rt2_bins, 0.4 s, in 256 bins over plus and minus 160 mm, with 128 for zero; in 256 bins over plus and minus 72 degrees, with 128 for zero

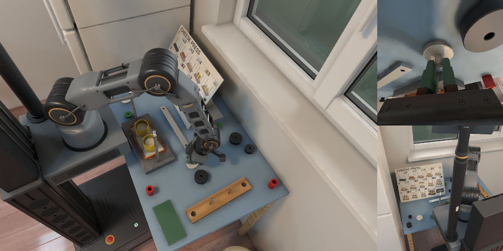R 388 -205 38, -29 18 -94, -53 -85 0, 12. Base. Camera 101 -612 965, 32 49 -81, 86 -51 3

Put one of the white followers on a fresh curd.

0 127 134 152 128 128 128 255 128 128 128
